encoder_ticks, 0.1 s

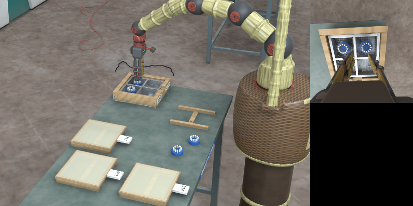R joints 5 62 17 47 0 54 -17, 821 -69 105, 0 0 -100, 21 -98 0, 50. Torso joints 419. Camera -536 1979 1372, 45 -73 -51, -85 -52 0
2106,2750,2247,2578,2050,2660,1849,50,419

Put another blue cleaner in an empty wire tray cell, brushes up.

2084,2637,2319,2700,2050,2580,1871,56,419
